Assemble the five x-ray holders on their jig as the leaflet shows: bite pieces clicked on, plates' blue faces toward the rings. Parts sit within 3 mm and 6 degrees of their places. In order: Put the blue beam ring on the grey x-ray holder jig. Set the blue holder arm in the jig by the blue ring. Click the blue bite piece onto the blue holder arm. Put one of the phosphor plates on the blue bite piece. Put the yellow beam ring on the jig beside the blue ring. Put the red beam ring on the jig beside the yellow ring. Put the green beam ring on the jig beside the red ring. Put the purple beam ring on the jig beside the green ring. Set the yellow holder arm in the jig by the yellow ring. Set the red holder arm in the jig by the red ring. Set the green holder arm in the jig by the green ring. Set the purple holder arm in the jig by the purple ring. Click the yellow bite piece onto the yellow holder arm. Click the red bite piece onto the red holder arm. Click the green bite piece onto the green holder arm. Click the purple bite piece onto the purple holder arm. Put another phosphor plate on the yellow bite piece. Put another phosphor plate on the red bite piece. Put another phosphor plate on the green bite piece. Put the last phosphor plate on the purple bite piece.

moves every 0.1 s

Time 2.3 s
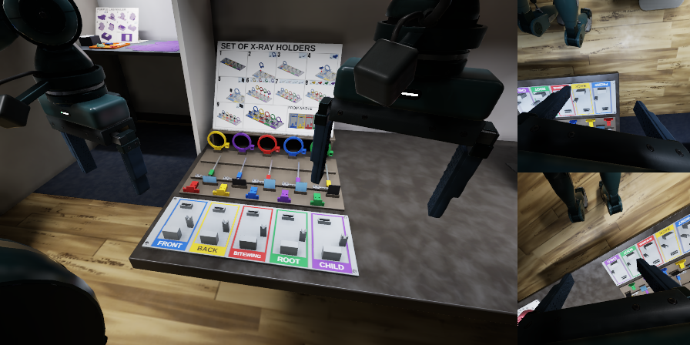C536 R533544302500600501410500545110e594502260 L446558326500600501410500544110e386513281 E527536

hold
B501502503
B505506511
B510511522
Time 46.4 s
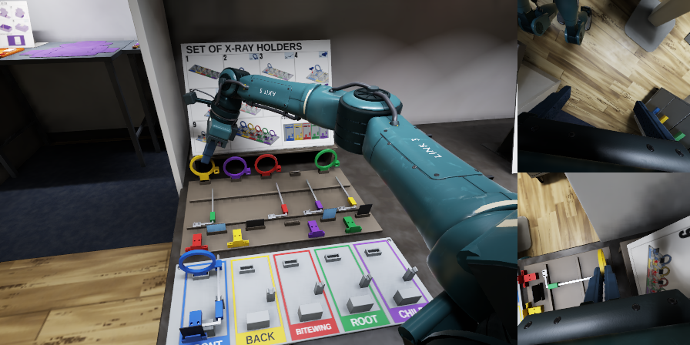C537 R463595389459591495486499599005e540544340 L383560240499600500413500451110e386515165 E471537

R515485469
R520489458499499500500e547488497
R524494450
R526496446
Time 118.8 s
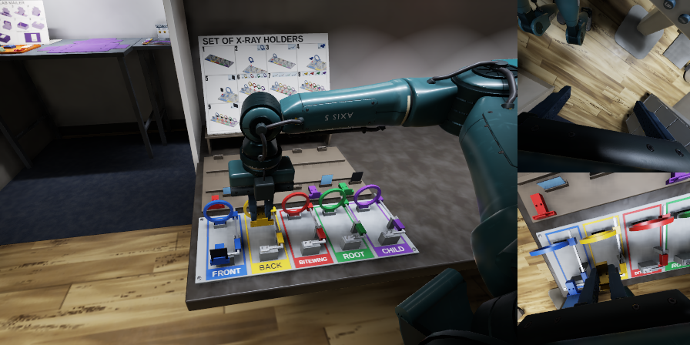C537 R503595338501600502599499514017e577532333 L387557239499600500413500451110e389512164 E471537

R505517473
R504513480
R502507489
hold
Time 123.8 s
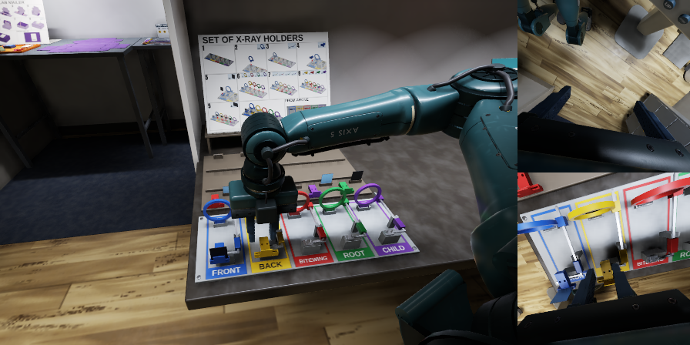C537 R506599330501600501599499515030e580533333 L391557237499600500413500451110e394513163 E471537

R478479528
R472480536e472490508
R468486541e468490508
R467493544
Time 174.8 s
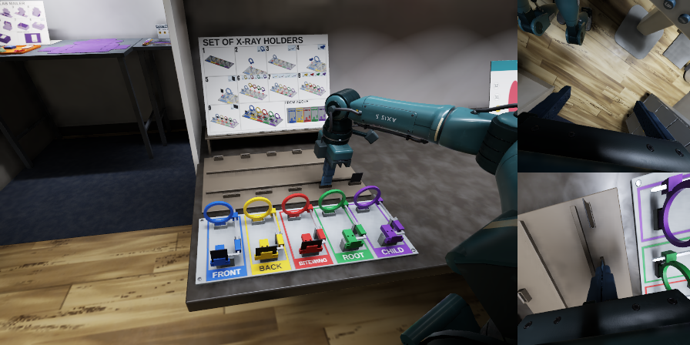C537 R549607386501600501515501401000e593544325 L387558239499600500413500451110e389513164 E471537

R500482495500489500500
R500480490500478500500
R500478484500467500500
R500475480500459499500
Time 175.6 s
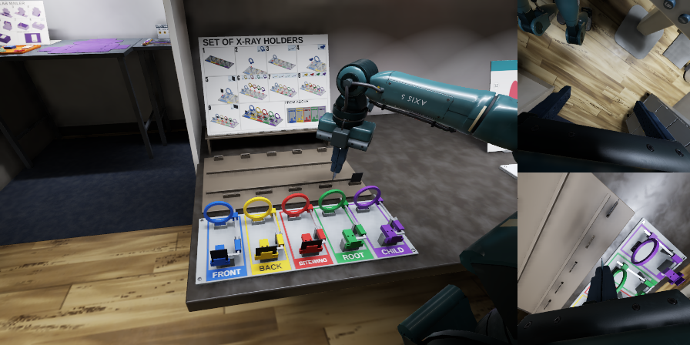C537 R549589373501600501589499454000e601540319 L387558239499600500413500451110e389513164 E471537

R500490479500455500500
R500494479499455500500
R499497480499456500500
R499498480500456500500
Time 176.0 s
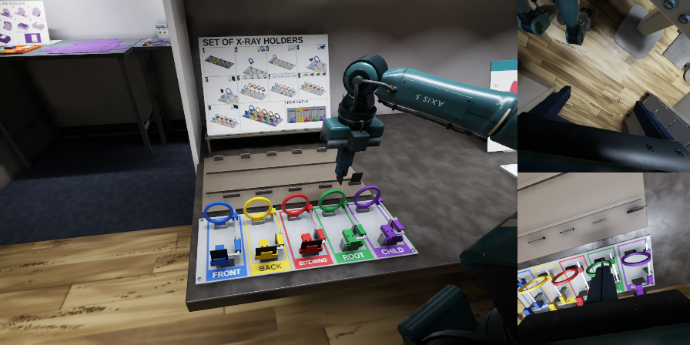C537 R549586364501600501598499518000e605540315 L387558239499600500413500451110e389513164 E471537

R499498479500455500500
R499499477499455499500
R500502473499455499500
R501505469500456500500
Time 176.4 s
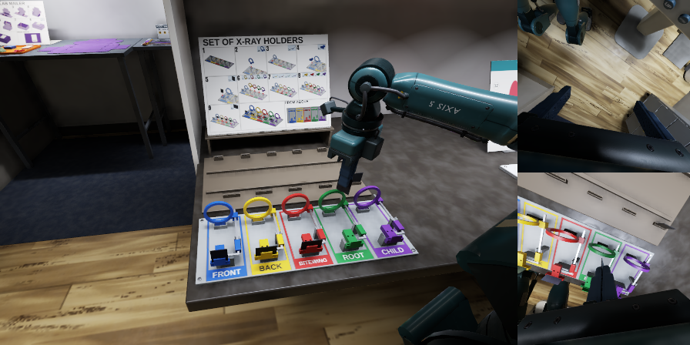C537 R549586354502600501567499575000e608540311 L387558239499600500413500451110e389513164 E471537

R501508465500458501500
R502510463499461500500
R502511464499464500500
R503510465499467500500e511503482
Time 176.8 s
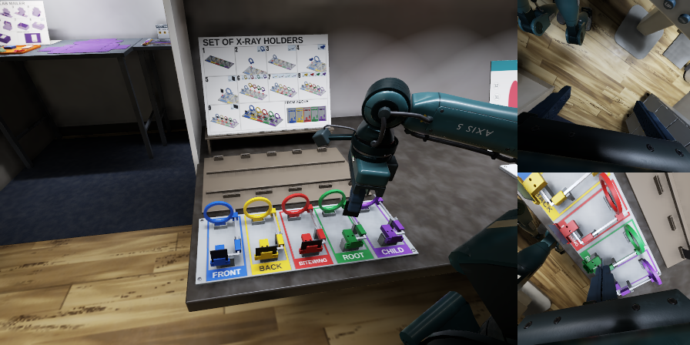C537 R549590339501600501514499599000e614540303 L387558239499600500413500451110e389513164 E471537

R502508472499475500500e509504486
R501506480499482500500e506503490
R500503490500490500500e503501495
hold
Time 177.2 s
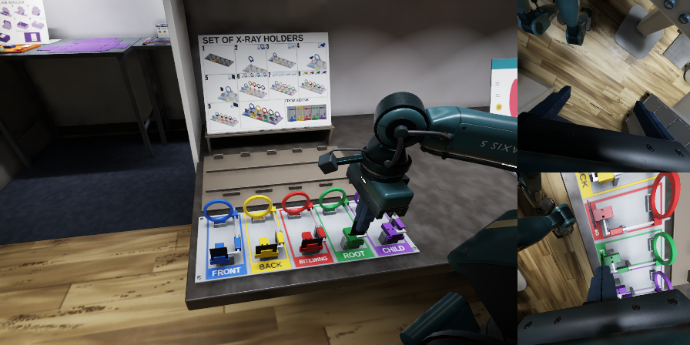C537 R550591330501600501485499599000e617540298 L387556239499600500413500451110e389512164 E471537

hold
R500500500499501500500
R500500500
hold
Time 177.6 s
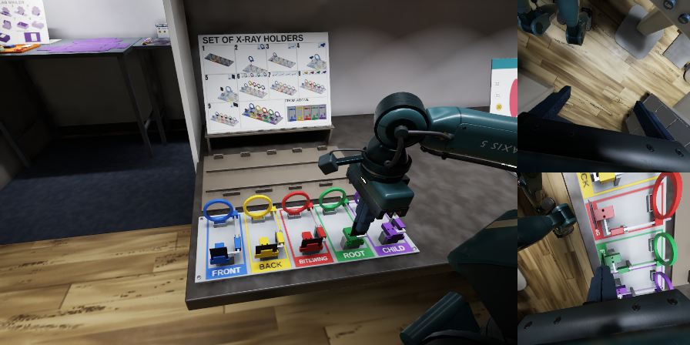C537 R550591330501600500486500599000e617540298 L387556239499600500413500451110e389512165 E471537

hold
R501502500
R501504501
R501505501
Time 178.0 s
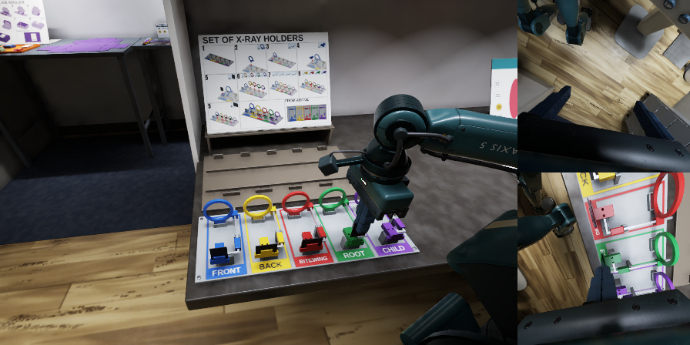C537 R550592331501600500486500599000e617540298 L387556239499600500413500451110e389512165 E471537

R500505500
R500506500
R500506499
R500506499
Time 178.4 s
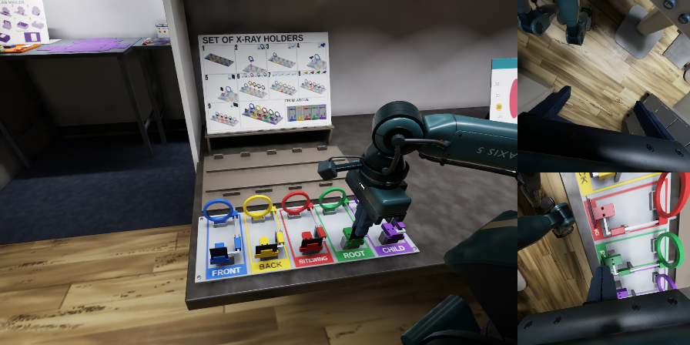C537 R550594330501600500486500599000e617540298 L387556239499600500413500451110e389512164 E471537

R500505500
R500504500
hold
R500501500
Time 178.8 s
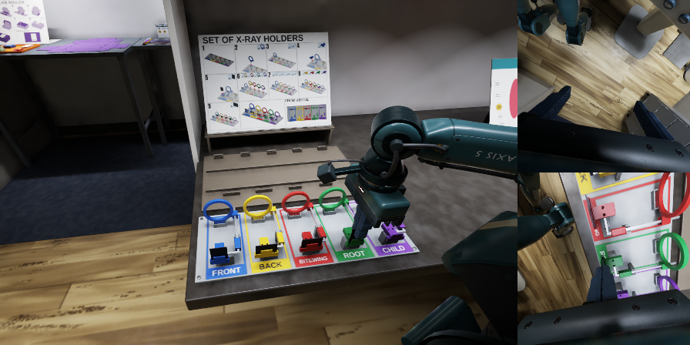C537 R550596330501600500486500599000e617540298 L387556239499600500413500451110e389512164 E471537

R500501500
R500502500
hold
R500502500
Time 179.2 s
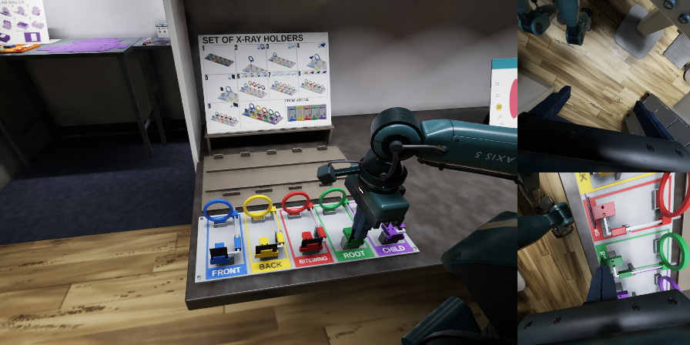C537 R550596330501600500486500599000e617540298 L387556239499600500413500451110e389512165 E471537

R500502500
R500503500
R500503501
hold
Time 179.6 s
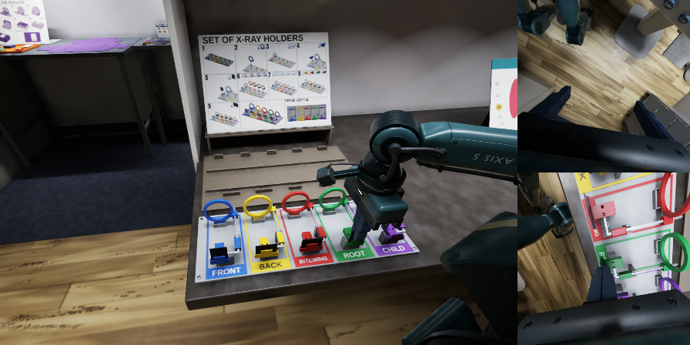C537 R550598331501600500486500599000e617540298 L387556239499600500413500451110e389512165 E471537

hold
hold
R500500500500500500516
hold
hold
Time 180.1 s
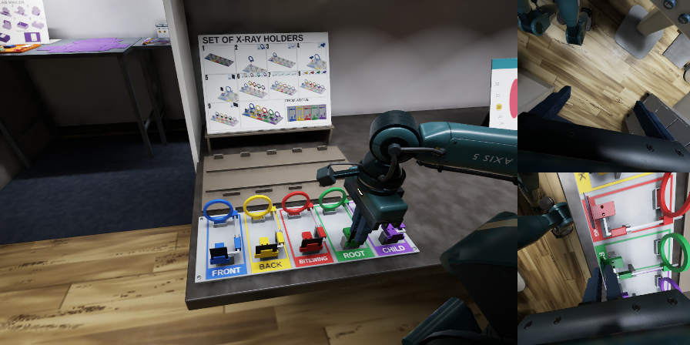C537 R550598331501600500486500599013e617540298 L387556239499600500413500451110e389512165 E471537

hold
hold
hold
R500496500
R500488500
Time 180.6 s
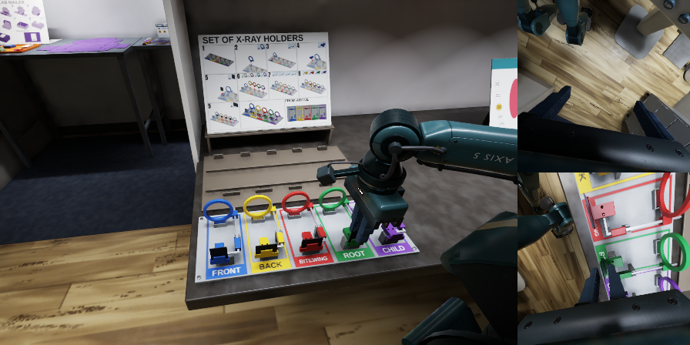C537 R550596331501600500486500599016e617540298 L387556239499600500413500451110e389512164 E471537

R501483504
R504482511
R508485523
R513490537
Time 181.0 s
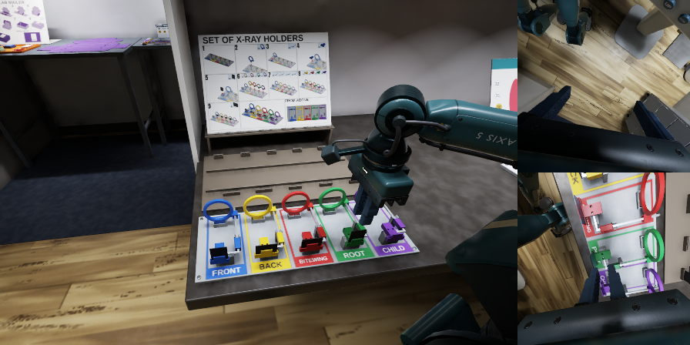C537 R553589337501600500486500599016e617540299 L387556239499600500413500451110e389512165 E471537

R517495549500500500503
R519499556
R520501558501499500500
R521503559
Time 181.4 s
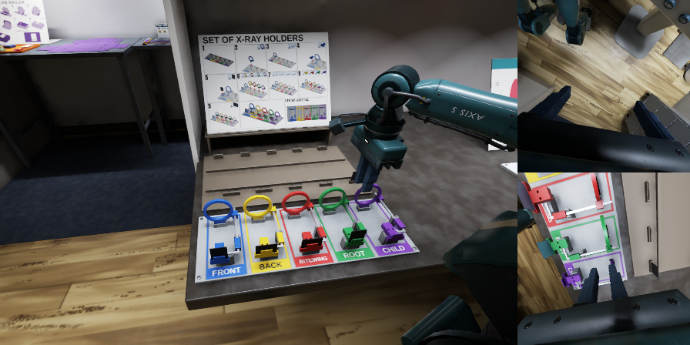C537 R561589361500600500485500599019e613541305 L387556239499600500413500451110e389512164 E471537

R520506556
R518512551
R516518544
R514522538
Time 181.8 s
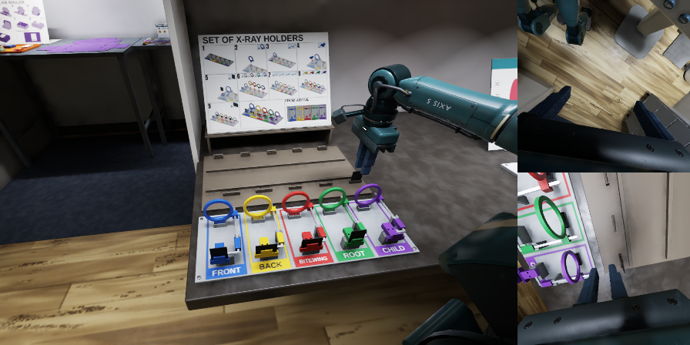C537 R568594381500600499485501599019e605543314 L387556239499600500413500451110e389512164 E471537

R511520530e487501514
R507517522
R504510514
R502505506
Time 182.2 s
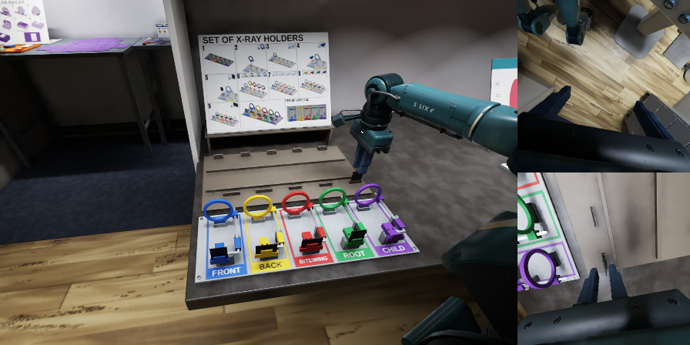C537 R571600389501600500485500599019e600543319 L387556239499600500413500451110e389512164 E471537

hold
hold
hold
R500507500
R499513500
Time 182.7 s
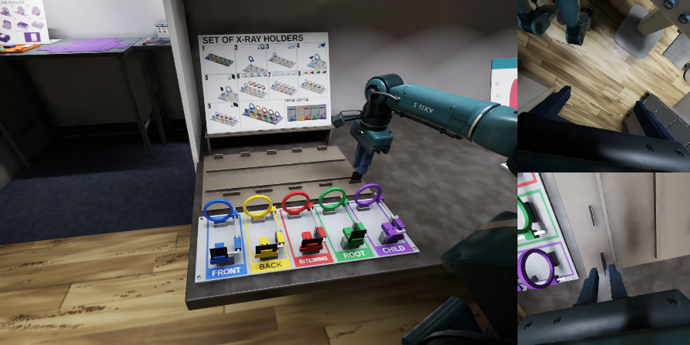C537 R571601389501600500485500599019e600544319 L387556239499600500413500451110e389512165 E471537

R499515500
R499512500
R500507499
R500503500
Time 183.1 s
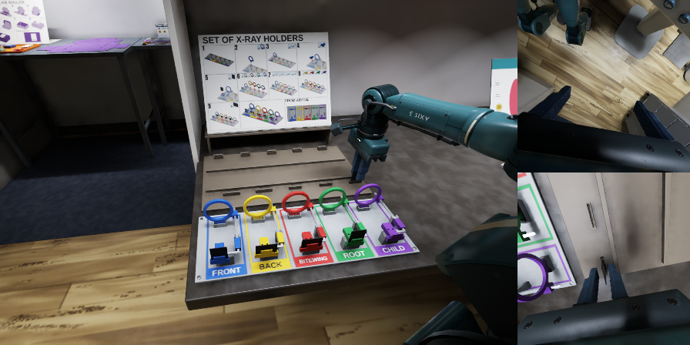C537 R571606389501600500485500599019e600545320 L387556239499600500413500451110e389512164 E471537

hold
R500500500500501500481
hold
R500500500500500500500
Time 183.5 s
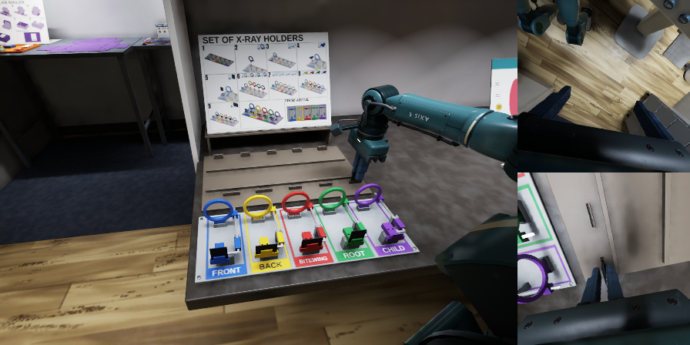C537 R571607389501600500486500599007e600545320 L387556239499600500413500451110e389512164 E471537

hold
hold
hold
R500493500
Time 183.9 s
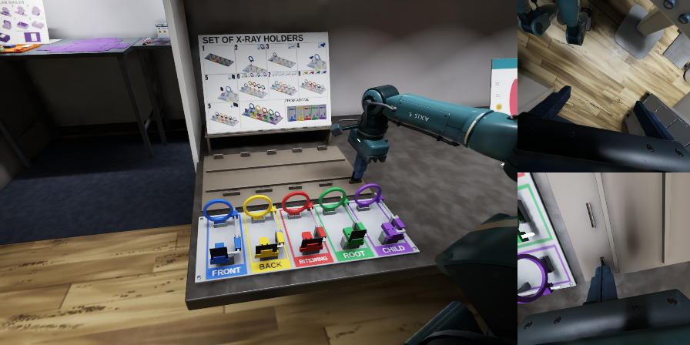C537 R571607389501600500485500599000e600545320 L387556239499600500413500451110e389512165 E471537

R500486498
R501481491
R502479482
R502473471
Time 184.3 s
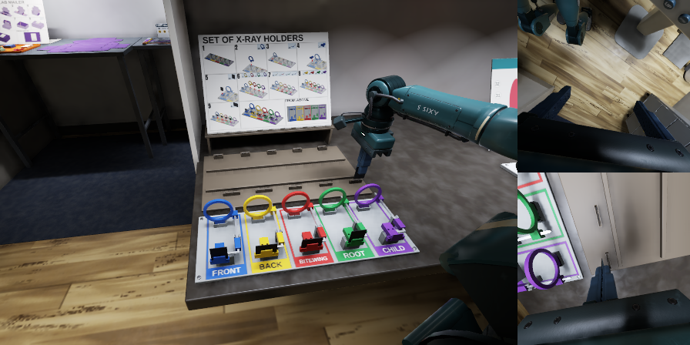C537 R571599385501600500485500599000e603543317 L387556239499600500413500451110e389512164 E471537

R502468463
R503468456
R503471452
R501480448
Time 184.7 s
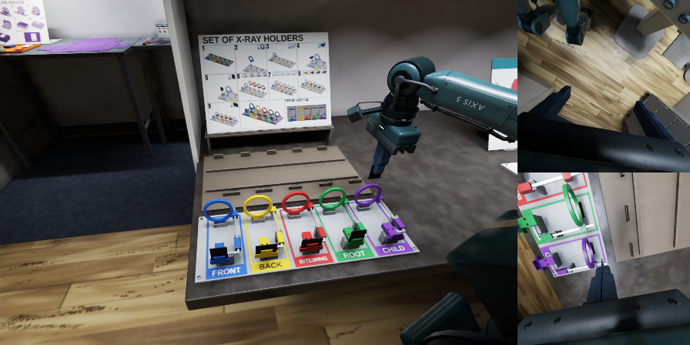C537 R572586367501600501486499599000e613540305 L387556239499600500413500451110e389512165 E471537

R499491446
R499502447
R499509451
R499513456e513500468
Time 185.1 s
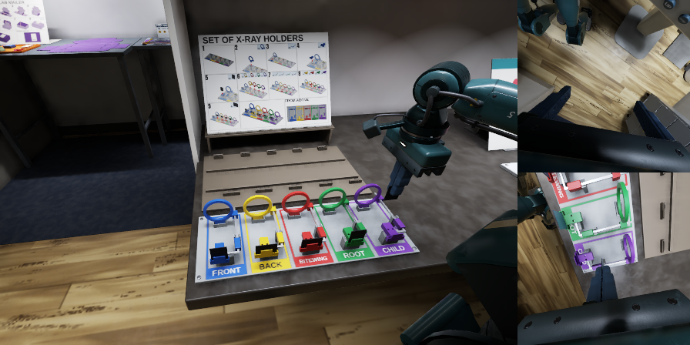C537 R572586346501600501486499599000e621539289 L387556239499600500413500451110e389512165 E471537

R499515463e510502472
R500513473
R500510482
R500505491
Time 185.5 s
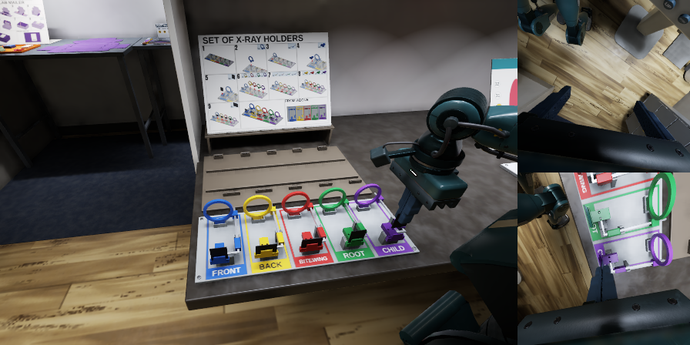C537 R572591334501600501486499599000e624539280 L387556239499600500413500451110e389512165 E471537

hold
hold
hold
R501502500
R501504501499500500500
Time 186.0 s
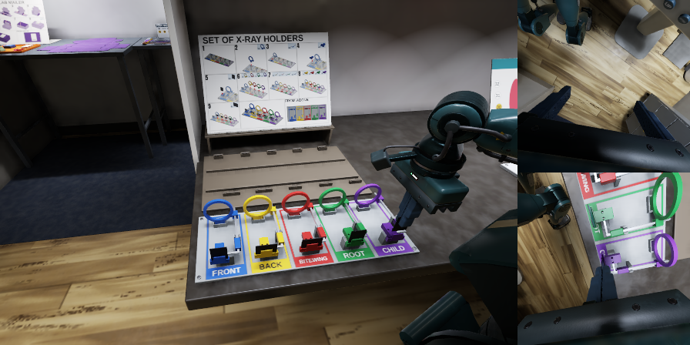C537 R572592333501600500486500599000e624539279 L387556239499600500413500451110e389512165 E471537

R500505501
R499505500
R500506499
R500506499
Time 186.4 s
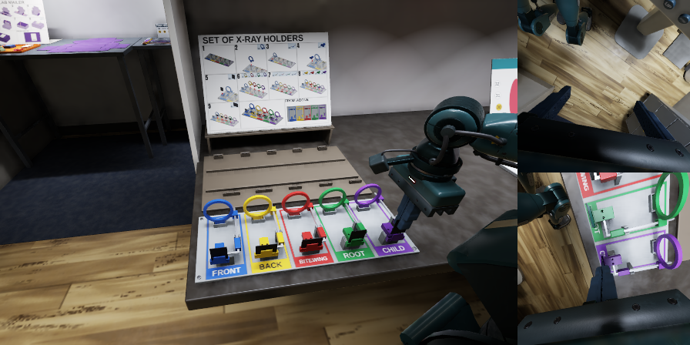C537 R572594333501600500486501599000e624539280 L387556239499600500413500451110e389512164 E471537

R500505500
R500505500
hold
R500502500
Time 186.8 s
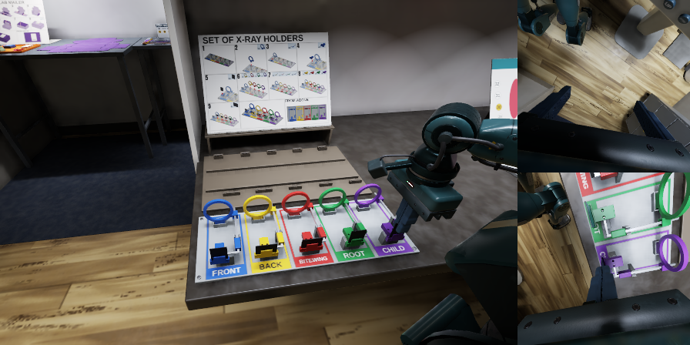C537 R572596333501600500486501599000e624539280 L387556239499600500413500451110e389512165 E471537

hold
R500502500
hold
R500502500
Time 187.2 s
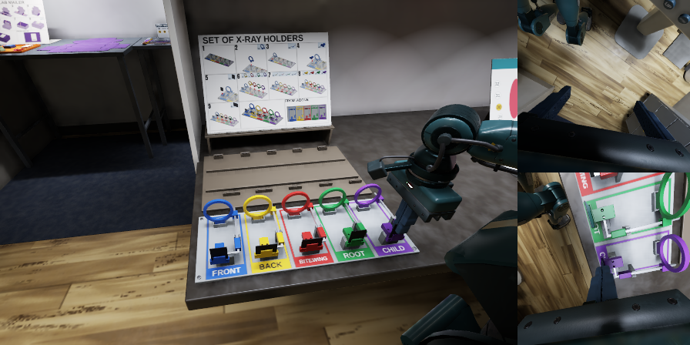C537 R572596333501600500486500599000e624539280 L387556239499600500413500451110e389512165 E471537

hold
R500502500
R500503500
R500503500
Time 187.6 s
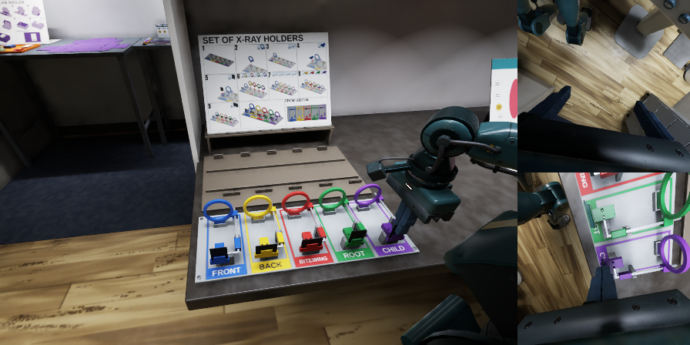C537 R572597333501600500485500599000e624539280 L387556239499600500413500451110e389512165 E471537

hold
hold
hold
R500500500500500500516
hold
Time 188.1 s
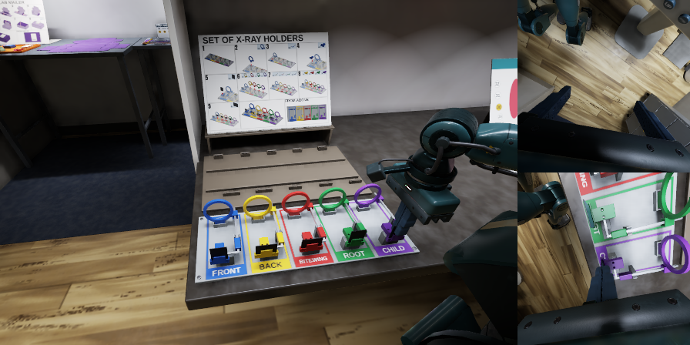C537 R572598333501600500486501599001e624539280 L387556239499600500413500451110e389512165 E471537

hold
hold
hold
hold
R500496500
